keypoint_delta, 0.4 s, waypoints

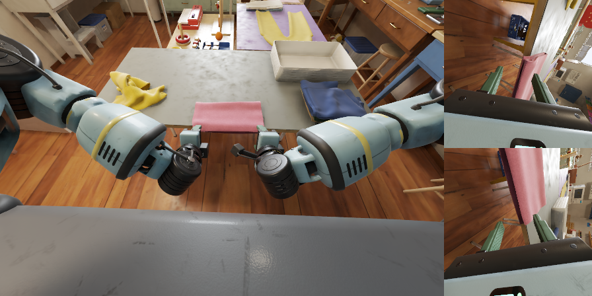R 124 410 282, 4 54 84, 2 -84 54, 60. L -79 414 286, 5 56 83, 2 -83 56, 60. Base. Camera 428, 0 86 51, 100 0 0

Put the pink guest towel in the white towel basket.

R501508533 L501510535499501500498500499
